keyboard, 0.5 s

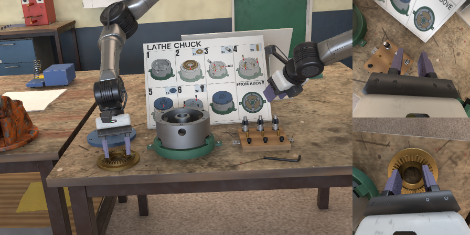R -199 470 1028, 9 91 -42, -98 0 -22, 49. L 270 367 1153, -35 70 62, 87 0 50, 36. Base. Camera 499, -2 34 94, 100 7 0

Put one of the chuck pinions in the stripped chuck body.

R> a1 r10 q1 z26 L> f10 s1
